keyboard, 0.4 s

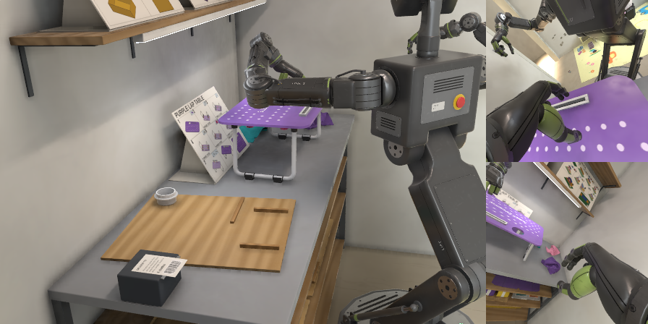R 664 359 1997, -39 88 26, -73 -47 49, 31, tips 15 24 124, 24 69 125, 6 69 125, -10 40 66, -21 39 59. L 160 457 1793, 2 100 -1, -100 2 4, 78, tips 15 -1 124, 24 -93 125, 6 -93 125, -10 -40 66, -21 -39 60. Base. Camera 742, -2 36 93, 100 5 0

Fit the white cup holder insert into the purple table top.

R> x1 L> a58 f4 s40 k4 q15 l3
